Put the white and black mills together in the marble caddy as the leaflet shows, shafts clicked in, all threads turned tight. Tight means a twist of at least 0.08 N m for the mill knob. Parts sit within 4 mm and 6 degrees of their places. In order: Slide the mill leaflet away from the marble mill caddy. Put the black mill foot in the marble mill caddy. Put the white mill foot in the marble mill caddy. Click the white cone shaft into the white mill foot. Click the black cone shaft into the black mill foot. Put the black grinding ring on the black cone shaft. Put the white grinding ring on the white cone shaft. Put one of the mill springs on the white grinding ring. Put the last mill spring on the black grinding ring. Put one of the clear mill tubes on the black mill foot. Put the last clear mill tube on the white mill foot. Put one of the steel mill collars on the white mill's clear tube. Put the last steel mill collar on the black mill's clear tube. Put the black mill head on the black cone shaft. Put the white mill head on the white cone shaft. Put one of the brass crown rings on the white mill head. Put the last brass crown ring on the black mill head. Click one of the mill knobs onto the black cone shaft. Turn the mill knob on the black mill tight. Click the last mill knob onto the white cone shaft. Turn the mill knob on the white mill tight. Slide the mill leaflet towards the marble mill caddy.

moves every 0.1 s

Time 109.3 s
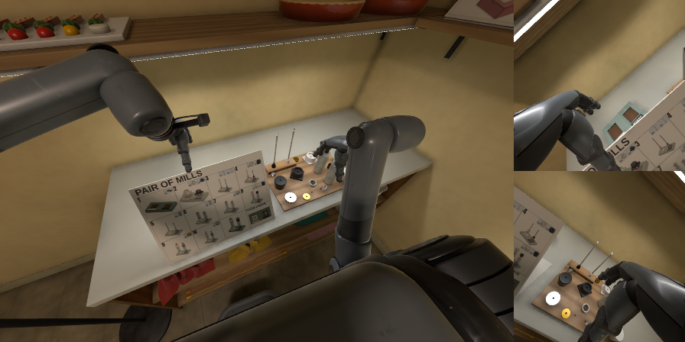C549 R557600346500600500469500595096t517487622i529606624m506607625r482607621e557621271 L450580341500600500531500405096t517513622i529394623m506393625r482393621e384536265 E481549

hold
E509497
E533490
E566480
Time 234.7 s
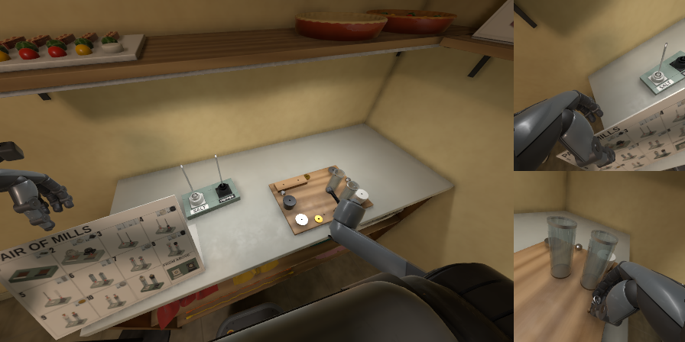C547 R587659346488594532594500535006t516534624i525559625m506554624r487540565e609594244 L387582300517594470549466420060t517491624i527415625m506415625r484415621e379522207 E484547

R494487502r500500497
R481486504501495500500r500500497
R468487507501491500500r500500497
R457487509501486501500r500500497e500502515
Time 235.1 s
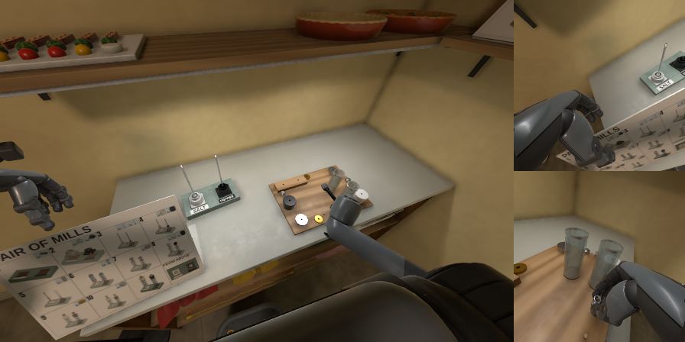C547 R579653348486594532591500542005t516535623i525560625m506553623r487540562e609595246 L387582300517594470550466420060t517491624i527415625m506415625r484415621e379522207 E484547

R451487511501484501500e499502521
R450486512500483500500r500501498e497504524
R450485513500482500500i500494498m500499500e494506525
R451484512499482500500r500501499e493506526
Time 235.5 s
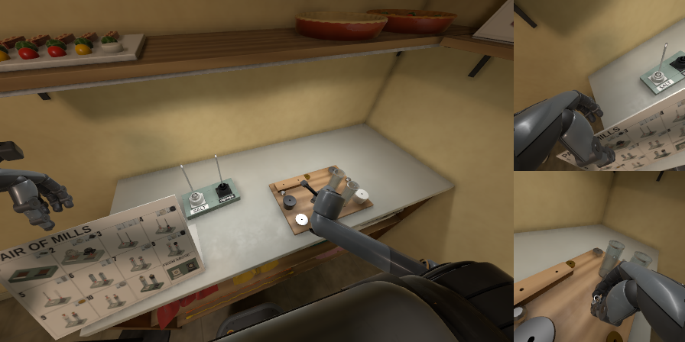C547 R557647353478594527577499564005t516535623i525559625m506553623r487541559e608596256 L387582300517594470549466420060t517491624i527415625m506415625r484415621e379522207 E484547

R450481511499483500500r500501499e492505529
R451479511499483500500e491504530
R452478510499482500500e489503530
R452476509500482500500e488502531
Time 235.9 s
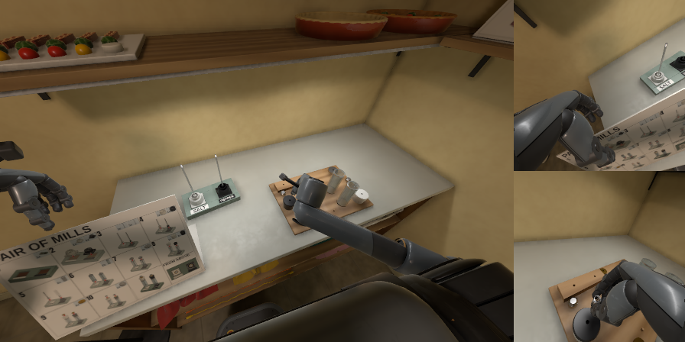C547 R538639357473594520561500580004t516535623i525559625m506553623r487542558e603598269 L387582300517594470550466420060t517491624i527415625m506415625r484415621e379521207 E484547

R453475508500482500500e486501532
R454474507499482500500e485500531
R454473505500482500500e483498531
R454472503500482500500e482497531
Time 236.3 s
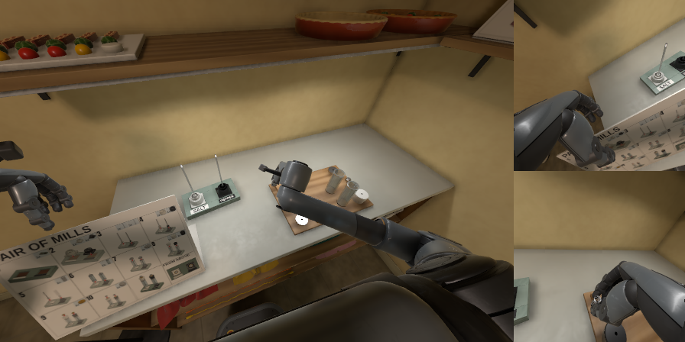C547 R517628360469594512536500593004t516535623i525559625m506553623r487542558e597599284 L387582300517594470550466420060t517491624i527415625m506415625r484415621e379521207 E484547

R454471502500482501500e480496531
R454471501500482501500e479495530
R454471499500482501500e477494529
R455472498500482501500e475493528
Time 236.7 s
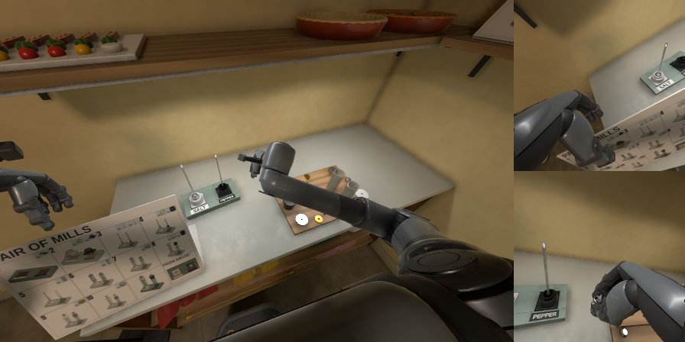C547 R496616360467594503510500600004t516535623i525559625m506553623r487542558e587596297 L387582300517594470550466420060t517491624i527415625m506415625r484415621e379521207 E484547

R454471498500482502500e473492528
R453473498500482502500e471490527
R452474499499482502500
R451476501499482501500
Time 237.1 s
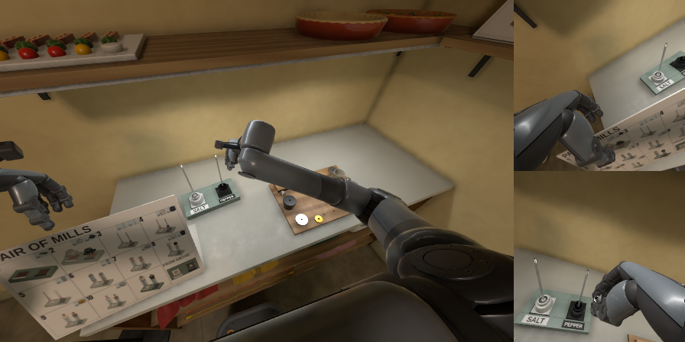C547 R473602358466594492478500598004t516535623i525559625m506553623r487542558e574592309 L387582300517594470550466420060t517491624i527415625m506415625r484415621e379522207 E484547

R450478502500483501500
R450481504500483501500
R450485506500483501500
R453492506501485500500
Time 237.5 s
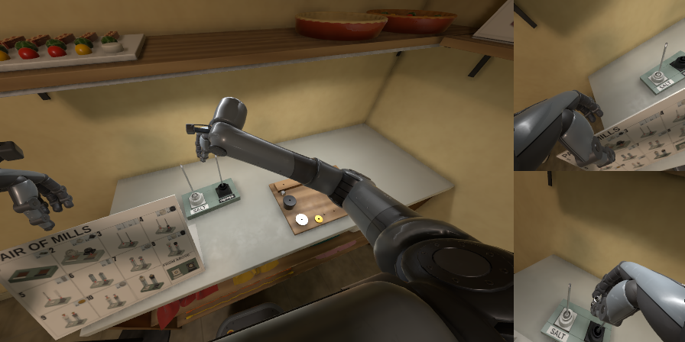C547 R451594360469594483453501588004t516535623i525559625m506552623r487542558e556585319 L387582300517594470550466420060t517491624i527415625m506415625r484415621e379521207 E484547

R459500505501488500500
R471505503501493500500
R484508500501497500500
R494507499
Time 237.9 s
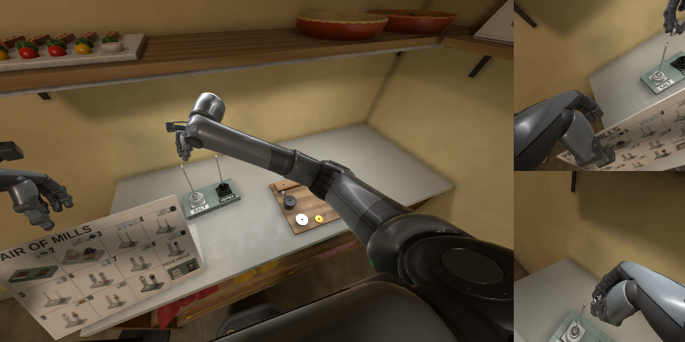C547 R438595361473594480442501582004t516535623i525559625m506552623r487542558e546581321 L388582300517594470549466420060t517491624i527415625m506415625r484415621e379521207 E484547

hold
R501500500
hold
hold
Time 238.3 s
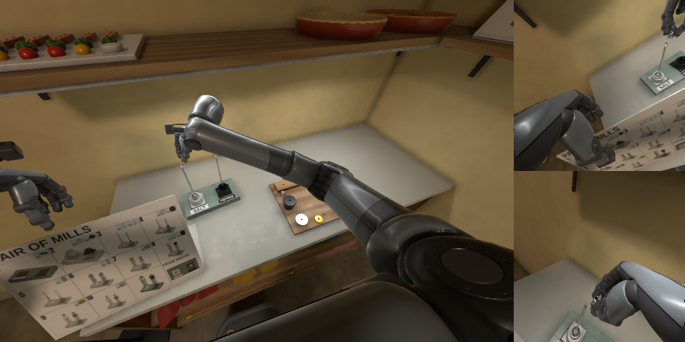C547 R437596361472594480442500582004t516535623i525559625m506552623r487542558e545581321 L387582300517594470549466420060t517491624i527415625m506415625r484415621e379521207 E484547

hold
R499501499
R497502497
R496502496
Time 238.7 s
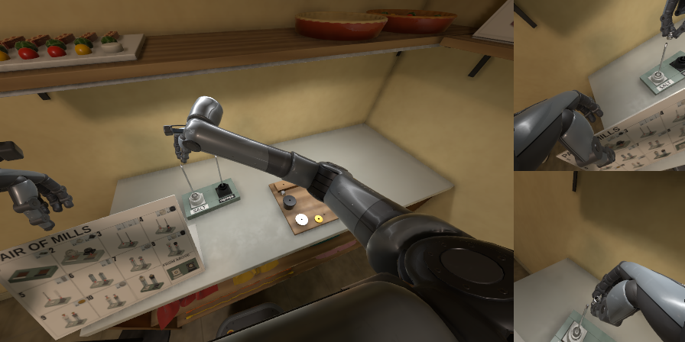C547 R436597360472594480442500582004t516535623i525559625m506552623r487542558e544582321 L387582300517594470549466420060t517491624i527415625m506415625r484415621e379522207 E484547

R496502496
R496503496
R497503497
R498503497
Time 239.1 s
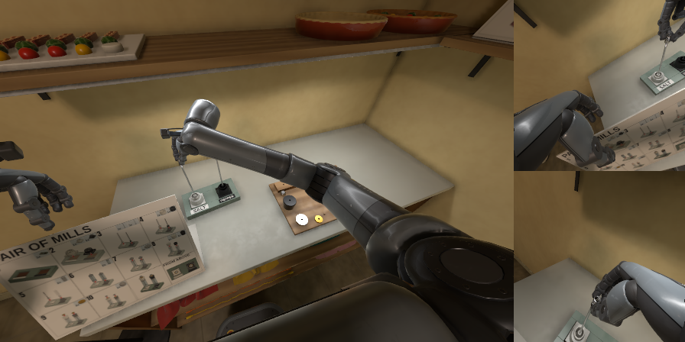C547 R434598358472594480442500582004t516535623i525559625m506552623r487542558e544582320 L388582300517594470549466420060t517491624i527415625m506415625r484415621e379522207 E484547

R499502498
R499502500
R500503500
R500503500
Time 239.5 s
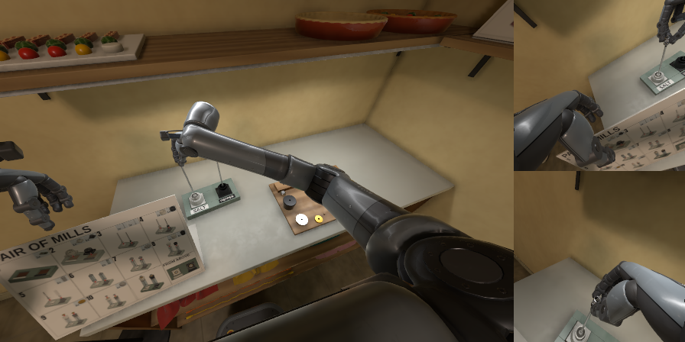C547 R434599358472594480442500582004t516535623i525559625m506552623r487542558e543583320 L388582300517594470549466420060t517491624i527415625m506415625r484415621e379521207 E484547

R501503500
R501504500
R500504500
R500503500
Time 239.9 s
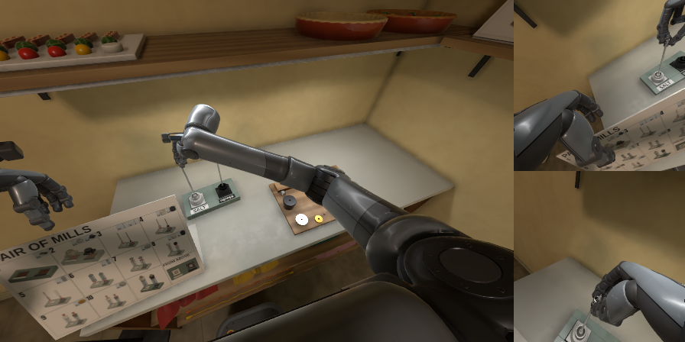C547 R434601358472594480442500582004t516535623i525559625m506552623r487542558e543584320 L387582300517594470549466420060t517491624i527415625m506415625r484415621e379522207 E484547

R499503499
R499503499
hold
R500500499
hold
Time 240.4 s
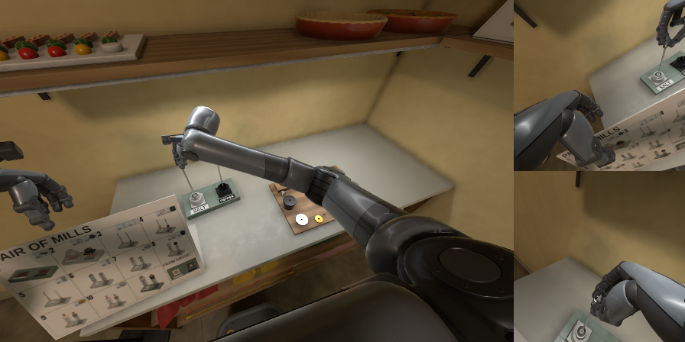C547 R434602358472594480442500582004t516535623i525559625m506553623r487542558e543584319 L387582300517594470549466420060t517491624i527415625m506415625r484415621e379521207 E484547

hold
R500508500e503501500
R500518500e504504498
R501529500
